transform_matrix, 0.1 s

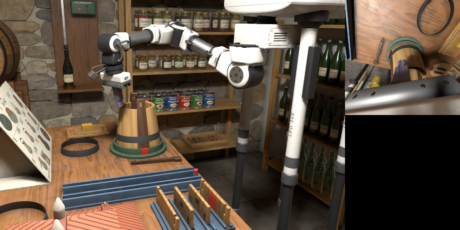R 680 -142 207, -14 -9 -99, 53 -85 0, 0. Base. Camera 893 978 502, -34 -90 -29, -94 35 2
matrix: 0.834 0.534 -0.136 0.680 0.527 -0.845 -0.088 -0.142 -0.162 0.002 -0.987 0.207; gripper: 0.000
base: 0.000 0.000 0.000

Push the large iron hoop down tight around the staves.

matrix: 0.567 0.819 -0.086 0.636 0.800 -0.573 -0.178 -0.113 -0.195 0.032 -0.980 0.205
